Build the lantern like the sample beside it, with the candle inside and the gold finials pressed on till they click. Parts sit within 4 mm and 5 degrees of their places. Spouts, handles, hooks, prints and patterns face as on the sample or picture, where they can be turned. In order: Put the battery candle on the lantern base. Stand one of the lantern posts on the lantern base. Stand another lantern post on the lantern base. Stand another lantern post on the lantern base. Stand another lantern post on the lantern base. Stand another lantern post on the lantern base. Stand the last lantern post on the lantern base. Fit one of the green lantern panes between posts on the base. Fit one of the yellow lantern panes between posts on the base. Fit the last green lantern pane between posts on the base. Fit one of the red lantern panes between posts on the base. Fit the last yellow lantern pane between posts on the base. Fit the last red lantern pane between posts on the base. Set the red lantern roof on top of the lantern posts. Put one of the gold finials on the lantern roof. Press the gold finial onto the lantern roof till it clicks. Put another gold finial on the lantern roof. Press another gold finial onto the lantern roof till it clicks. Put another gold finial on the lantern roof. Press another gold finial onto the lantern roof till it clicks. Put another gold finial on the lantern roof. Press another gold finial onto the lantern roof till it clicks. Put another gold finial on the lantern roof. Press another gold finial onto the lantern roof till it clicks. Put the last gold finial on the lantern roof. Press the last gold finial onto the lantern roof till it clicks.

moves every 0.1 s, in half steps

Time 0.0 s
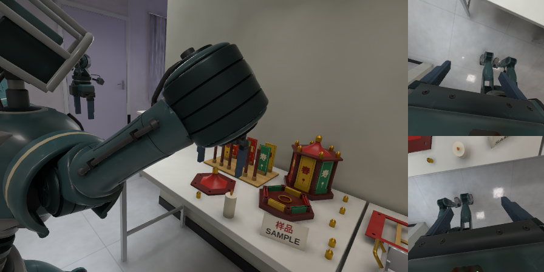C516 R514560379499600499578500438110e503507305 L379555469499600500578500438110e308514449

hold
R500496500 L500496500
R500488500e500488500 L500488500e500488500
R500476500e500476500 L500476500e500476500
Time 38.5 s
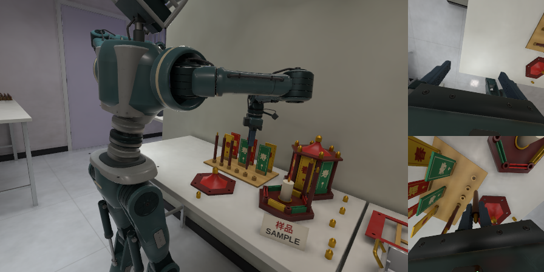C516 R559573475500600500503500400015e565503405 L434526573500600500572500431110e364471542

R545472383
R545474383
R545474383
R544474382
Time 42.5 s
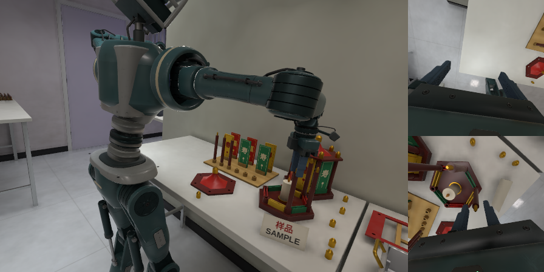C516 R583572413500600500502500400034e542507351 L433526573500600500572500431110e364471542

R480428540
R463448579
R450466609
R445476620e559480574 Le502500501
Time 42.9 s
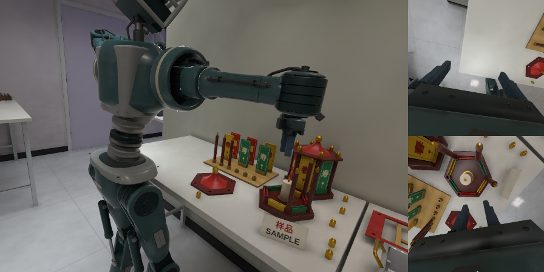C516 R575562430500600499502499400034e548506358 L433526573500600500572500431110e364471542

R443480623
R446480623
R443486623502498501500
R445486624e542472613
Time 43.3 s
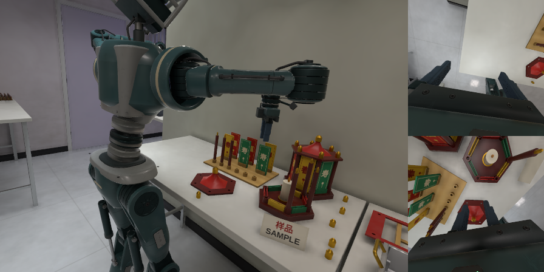C516 R563558456500600499503499400034e560501378 L433526573500600500572500431110e364471542

R445490624
R446494623
R445500624
R446506626
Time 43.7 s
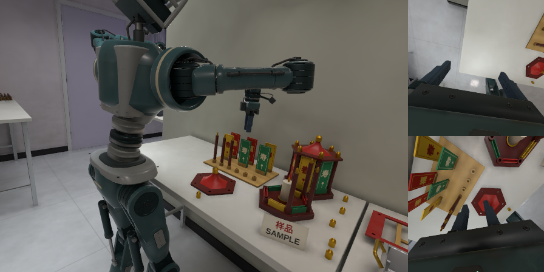C516 R551557482500600499503499400034e565497405 L433526573500600500572500431110e364471542

R446514623
R450524613e481502620
R464538582
R481546550
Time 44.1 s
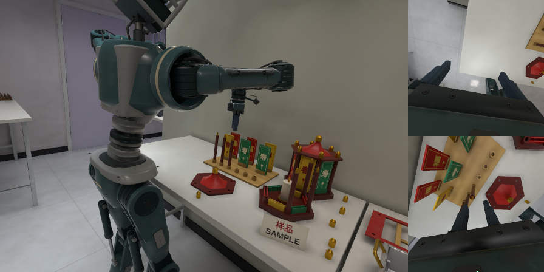C516 R541563502500600499503499400034e561498429 L433526573500600500572500431110e364471542

R494538520
R499524504
hold
R501504498
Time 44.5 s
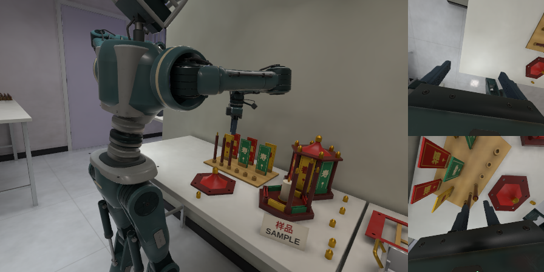C516 R541568504500600500503500400034e560501432 L433526573500600500572500431110e364471542

hold
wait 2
R502514501
R503530502
R503550502
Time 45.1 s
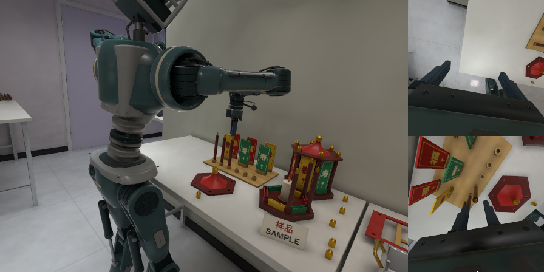C516 R541571504500600500503500400034e560502433 L433526573500600500572500431110e364471542

R503562502
R503566499499500502500
R500558500499500502466
R499540502
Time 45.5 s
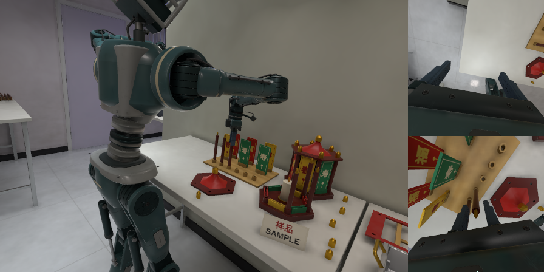C516 R541584504499600499503499400033e560509434 L433526573500600500572500431110e364471542

R500522500
R500510500
hold
hold
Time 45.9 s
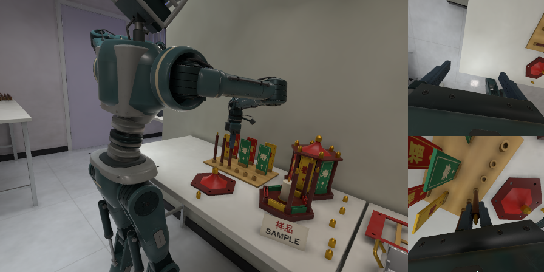C516 R541586504499600499503499400015e560510435 L433526573500600500572500431110e364471542

hold
R500484500
R503462495
R515438474
R529428447
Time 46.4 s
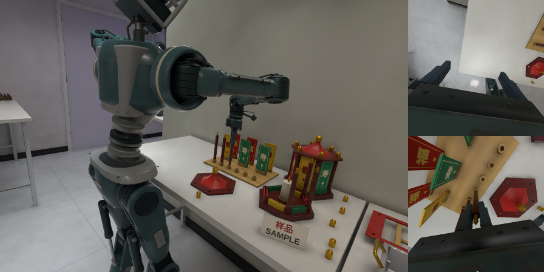C516 R542580502499600499503499400015e561507431 L433526573500600500572500431110e364471542

R543436418
R556452400500500500500e517468389
R561462389
R559468388
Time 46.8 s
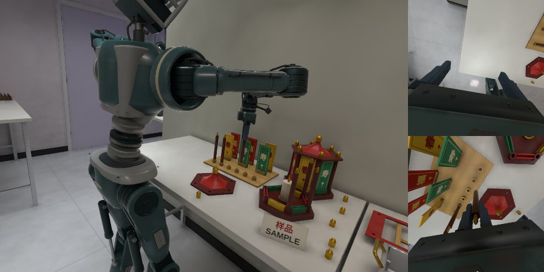C516 R554568483499600500503500400015e565501409 L433526573500600500572500431110e364472542

R558474385
R560482383
R559502388
R555522397
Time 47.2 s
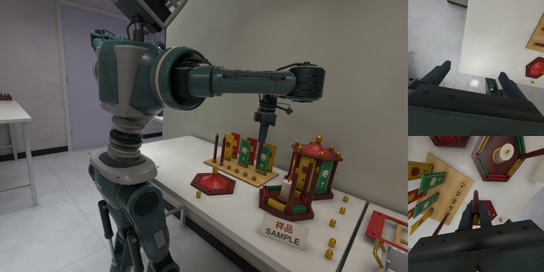C516 R566565459499600500503500400015e562502384 L433526573500600500572500431110e364472542

R539542428
R524548461
R510540485
R502522497
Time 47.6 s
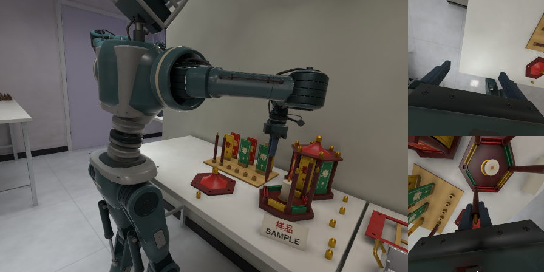C516 R572573449499600500503500400015e559505376 L433526573500600500572500431110e364472542

R500510500
hold
hold
hold
hold
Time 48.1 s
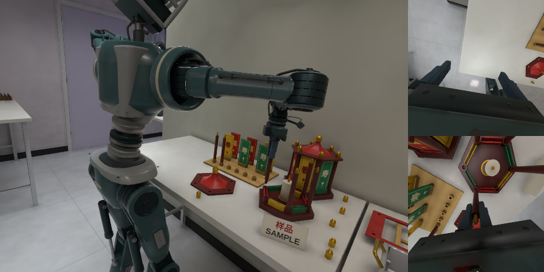C516 R572575449499600499503500400015e559505376 L433526573500600500572500431110e364472542

R502512501
R503524502e502498508
R503532499
R502532501
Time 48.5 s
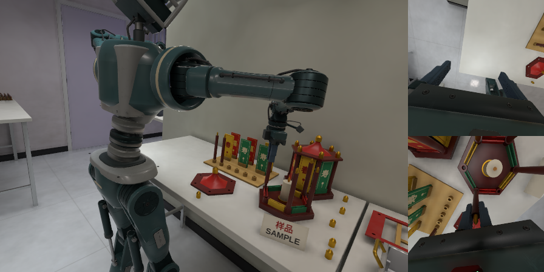C516 R573579449499600499503499400015e560505377 L433526573500600500572500431110e364471542

R500534500
R498536499
R499536497
R499532497
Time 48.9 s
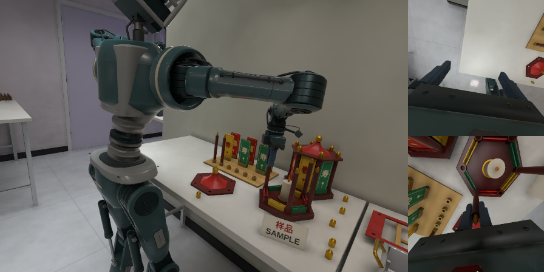C516 R573583449500600499503499400015e560507378 L433526573500600500572500431110e364471542

hold
R499526497
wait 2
R498512499
R498504499499500502519
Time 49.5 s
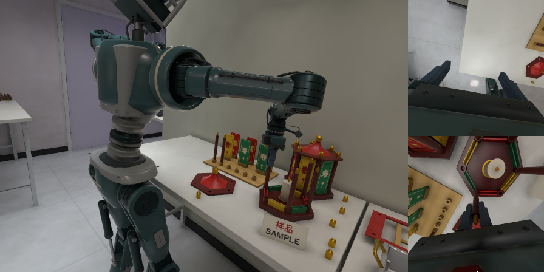C516 R573584449500600499503499400015e560507378 L433526573500600500572500431110e364471542

R500502500
R500500500
hold
hold
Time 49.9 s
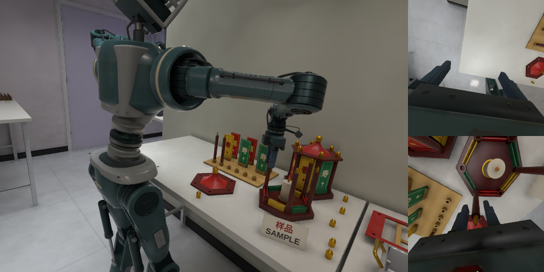C516 R573584449500600499503499400034e560507378 L433526573500600500572500431110e364471542

hold
R500482500
R500460500
R500436500
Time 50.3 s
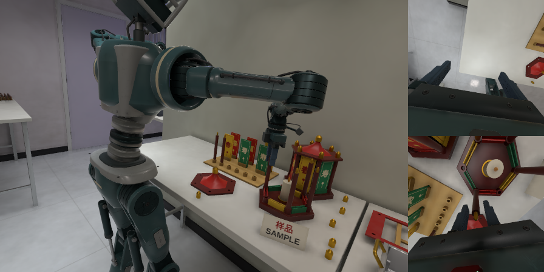C516 R573580449500600499503499400034e560506378 L433526573500600500572500431110e364471542

R495422504
R483422525
R467432552500500500500e514476536
R451450580e522472568
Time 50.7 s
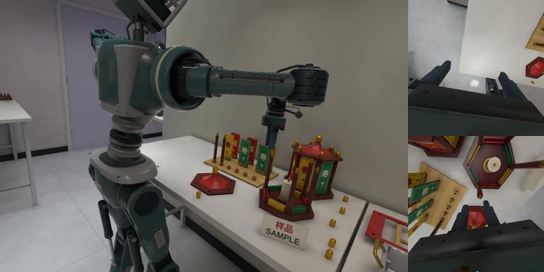C516 R570564454500600499503499400034e561502380 L433526573500600500572500431110e364471542

R438464598e524470589
R432476604500500500500
R432482608
R431490605
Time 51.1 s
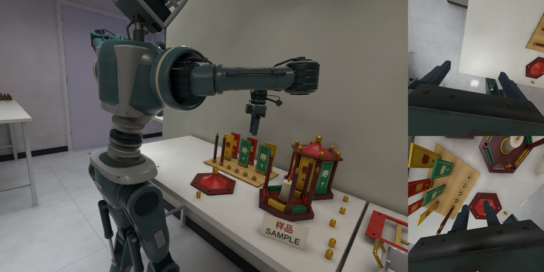C516 R556558475500600499503499400034e564497401 L433526573500600500572500431110e364471542

R432492608
R433500609
R434508608e479494616
R437518604
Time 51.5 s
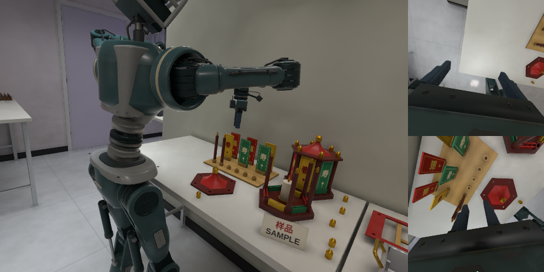C516 R541558497500600499503499400034e562496426 L433526573500600500572500431110e364471542

R443526594
R461538568
R480544537503500499500
R494536513
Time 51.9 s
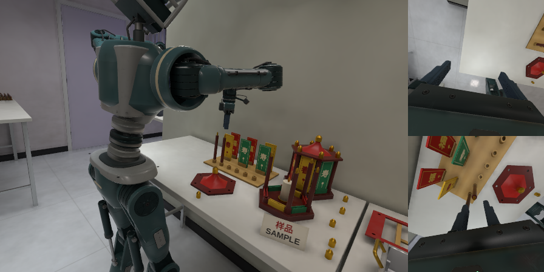C516 R532565512500600499503499400034e556499442 L433526573500600500572500431110e364471542

R501520503
R502510501
hold
hold
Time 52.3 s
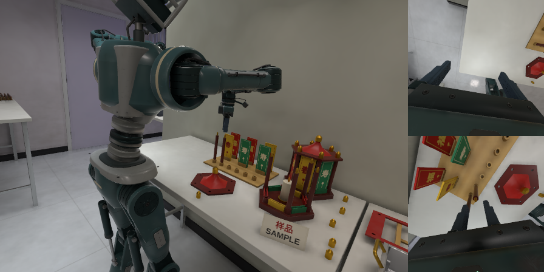C516 R532568513500600500503500400034e556501442 L433526573500600500572500431110e364471542

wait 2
R501512498
R503530499499500502500
R503550499
R502562501
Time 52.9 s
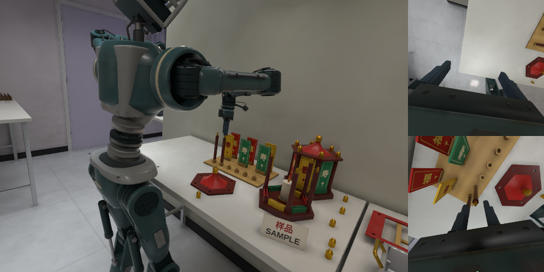C516 R532574512499600500503500400034e556504443 L433526573500600500572500431110e364471542

R500564500
R500558500500500500466
R502540501
R500522500
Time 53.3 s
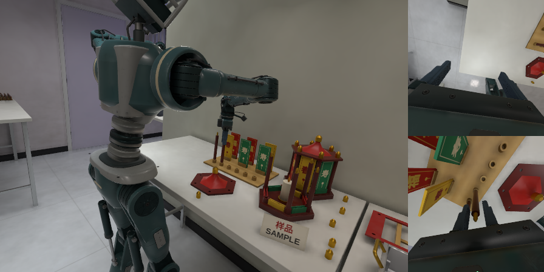C516 R532585513499600499503499400025e555510444 L433526573500600500572500431110e364471542

R500510500
hold
hold
hold
R500482500
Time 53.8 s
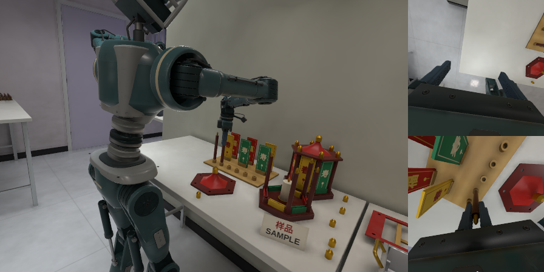C516 R532586513499600499503499400015e555511444 L433526573500600500572500431110e364471542

R502462494
R514446468
R528446434
R541452407e535464405
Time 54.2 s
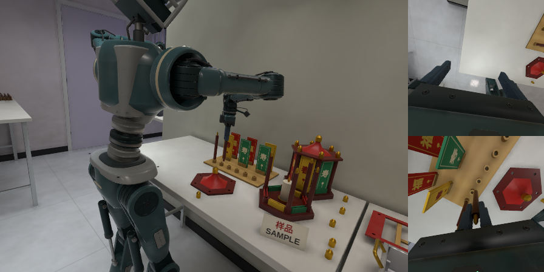C516 R535577506500600500503500400015e559505436 L433526573500600500572500431110e364471542

R550460391e532466384
R550466384
R549468381
R549468381
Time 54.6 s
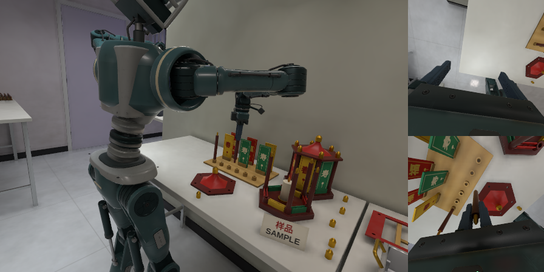C516 R546569483499600500503500400015e565500411 L433526573500600500572500431110e364472542

R549470381
R549472381
R549478378
R545488376498500499500
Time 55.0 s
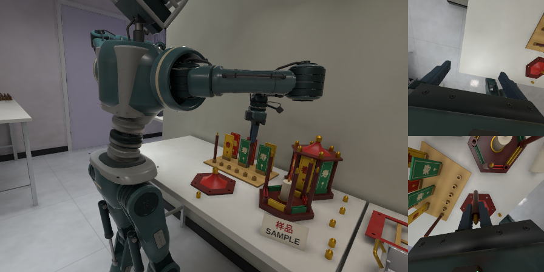C516 R556563458499600500503500400015e561501383 L433526573500600500572500431110e364472542

R544500375
R542516381
R540532392
R528546423
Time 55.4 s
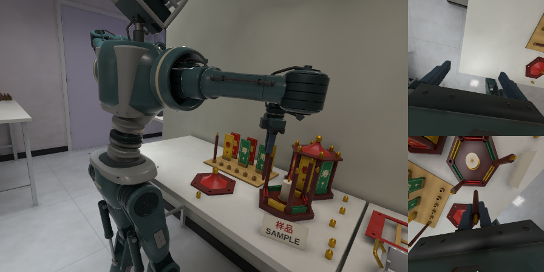C516 R566566433499600500503500400015e550506360 L433526573500600500572500431110e364472542

R516550458
R507538486
R502522497
R500510500
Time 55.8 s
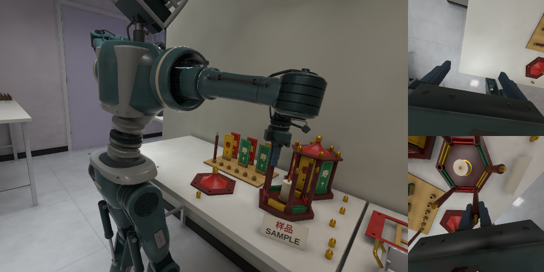C516 R568574428499600499503499400015e547507357 L433526573500600500572500431110e364472542

hold
hold
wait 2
R499512502
R501524503
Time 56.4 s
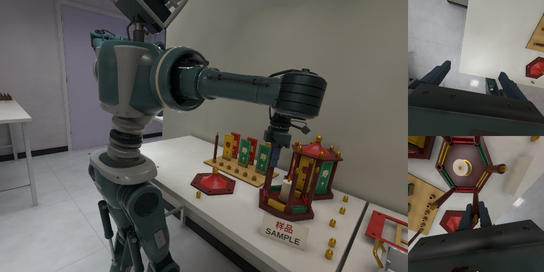C516 R568575428500600499503499400015e548507357 L433526573500600500572500431110e364472542

R502532501
R500534500
R498534499
R500534500
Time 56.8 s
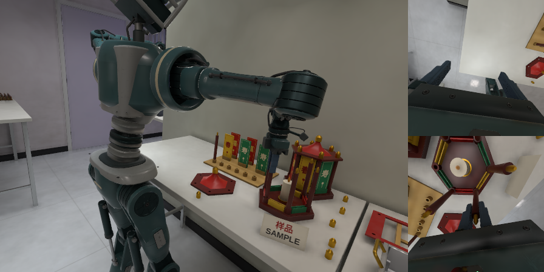C516 R568581428500600499503499400015e549508358 L433526573500600500572500431110e364472542

R501534498
R499530497
R499524497
hold
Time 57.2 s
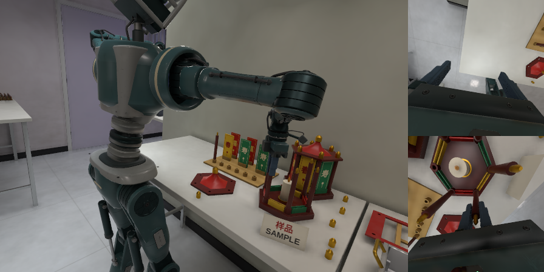C516 R568583428501600499503499400015e549508359 L433526573500600500572500431110e364472542

R499524497
hold
R498520499
R498512499
R498502499501500503519
R498500499
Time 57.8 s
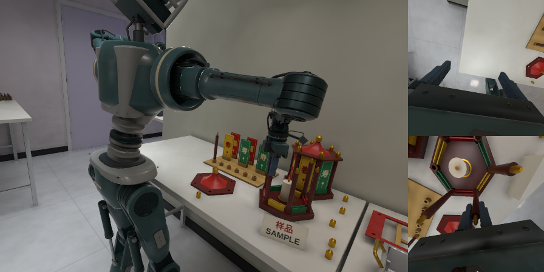C516 R568584428500600499503499400020e549508359 L433526573500600500572500431110e364472542

hold
hold
hold
hold
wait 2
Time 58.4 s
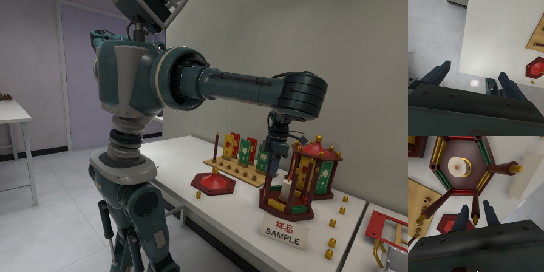C516 R568584428499600499503499400034e549508358 L433526573500600500572500431110e364472542

R500482500
R500460500
R499436502
R497424505
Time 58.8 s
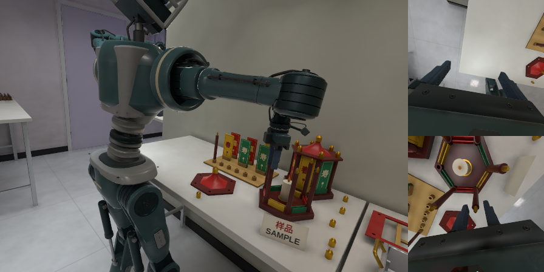C516 R568574428500600500503500400034e548508357 L433526573500600500572500431110e364472542

R486426532
R470440562e534478542 Le500498500
R457454589
R451462605
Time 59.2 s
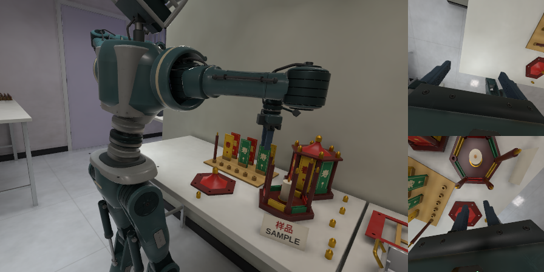C516 R561561442500600499503499400034e553503365 L433526573500600500572500431110e364471542

R444472612
R445474613
R447478614
R448482617e526470622
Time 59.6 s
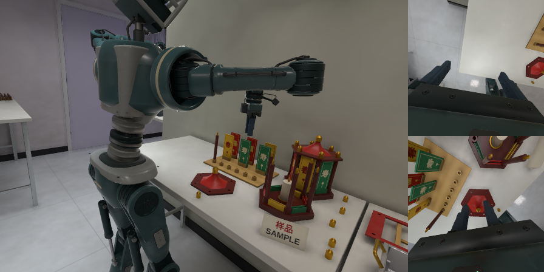C516 R549556466500600499502499400034e563498389 L433526573500600500572500431110e364471542

R448494617
R448502617
R448506617
R448506617
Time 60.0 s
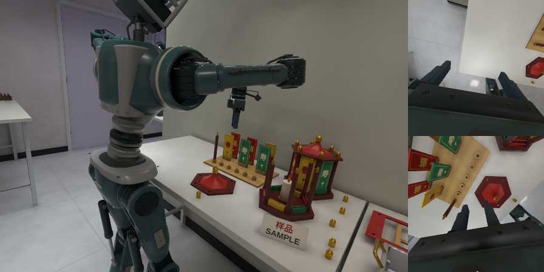C516 R537557490500600499502499400034e563494417 L433526573500600500572500431110e364471542

R448508617e473494619
R449510615503498499500
R451518612
R455528602
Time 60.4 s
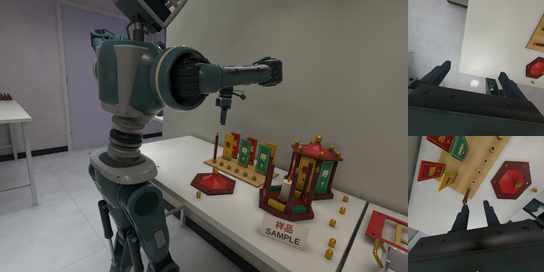C516 R526560514500600499503499400034e555495442 L433526573500600500572500431110e364471542

R469538571
R483544539
R497536515
R502522504
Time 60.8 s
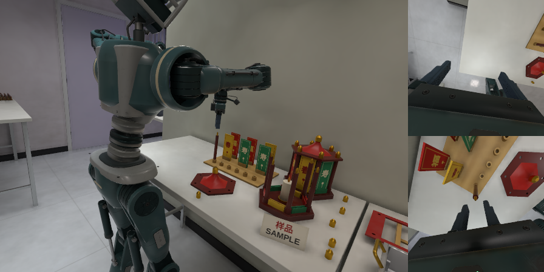C516 R522567521500600500503500400034e550500452 L433526573500600500572500431110e364471542

R503510499
hold
hold
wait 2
R503514499
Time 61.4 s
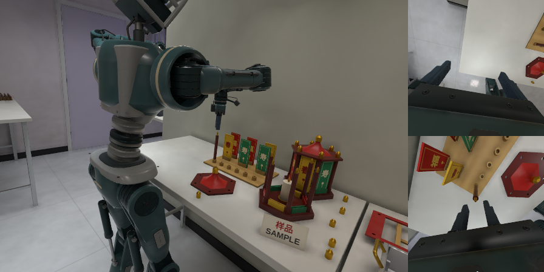C516 R522568521500600500503500400034e550500452 L433526573500600500572500431110e364471542

R504530501500502500500
R504550501
R502562501
R500566500
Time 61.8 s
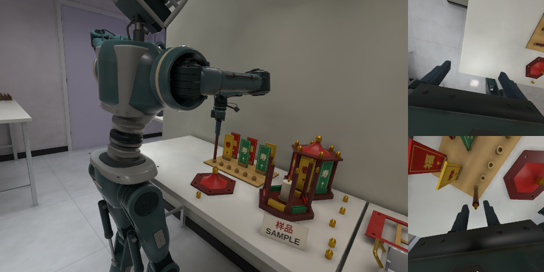C516 R523577521500600500502500400034e550505453 L433526573500600500572500431110e364471542

R500558500500500500466
R500540500
R500524500
hold
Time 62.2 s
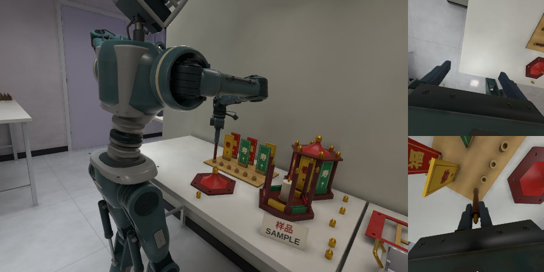C516 R523586521500600500502500400016e549510454 L433526573500600500572500431110e364471542

hold
hold
R500486500
R505464496
